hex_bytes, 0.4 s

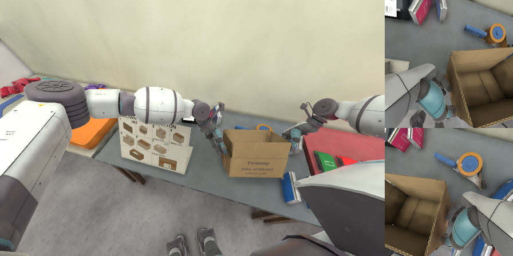R 465 586 316, -50 45 -74, 2 86 51, 41, tips 21 28 153, 30 89 155, 6 89 154. L 155 587 317, 51 44 -74, 3 -87 -50, 40, tips 21 -28 153, 30 -88 155, 6 -88 155. Base. Head -14 52. Camera 769, 0 78 62, 100 0 0

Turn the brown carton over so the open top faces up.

800800800800800800A93800800800800800800800800800800800800800800800AA8800800800800800800800800800800800800800800
